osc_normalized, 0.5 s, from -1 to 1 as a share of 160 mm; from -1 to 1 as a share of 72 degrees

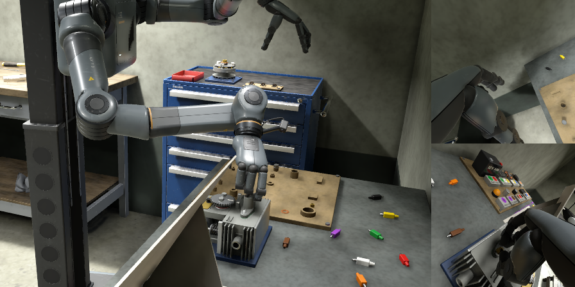R 533 -480 86, -8 -12 -99, 16 -98 10, 1, tips 15 33 107, 25 56 108, 6 45 63, -13 42 57. L 606 -13 363, 0 0 -100, -100 0 0, 96, tips 17 13 122, 29 -106 123, 6 -107 125, -18 -107 121. Base. Camera 524 -1417 522, -7 95 -32, 99 9 4

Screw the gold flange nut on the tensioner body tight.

[0.023, -0.001, -0.004, 0.046, -0.025, 0.714, 0.90, 0.005, -0.012, -0.004, 0.001, 0.009, 0.000, 0.000, -0.006, 0.019, 0.001, -0.006, 0.012, 0.000, 0.000, 0.000, 0.000, 0.000, 0.000, -1.00, 0.000, 0.000, 0.000, 0.000, 0.000, 0.000, 0.000, 0.000, 0.000, 0.000, 0.000, 0.000, 0.000, 0.000, 0.000]
